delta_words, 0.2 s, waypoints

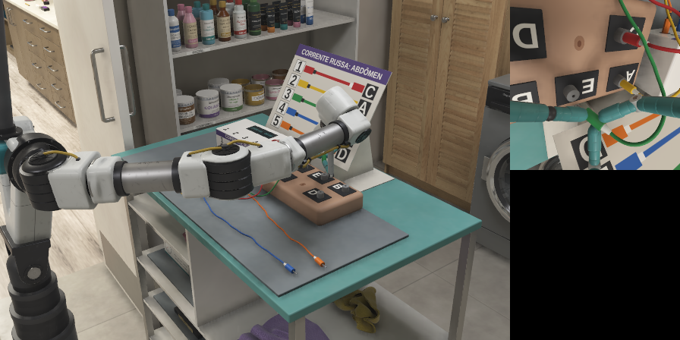R 163 722 1498, -4 79 61, -6 -61 79, 13, tips 0 -16 166, 10 5 166, -10 5 166. Base. Camera 832, -2 44 90, 100 4 0

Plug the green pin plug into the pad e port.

R down 13 away 3 tipaway 3 cw 1 close 13t500508495i489494494m511494494 B500500500
